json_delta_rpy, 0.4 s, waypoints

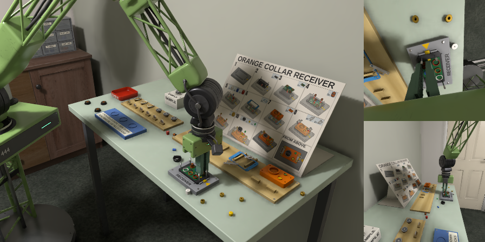R 867 5 844, 0 0 -100, -52 -85 0, 8. Camera 1069 -729 1410, -30 84 -46, 94 33 -1

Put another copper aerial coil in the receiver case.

{"arm": {"position": {"x": 0.0, "y": 0.0, "z": -1.3}, "grip": 0.22}}
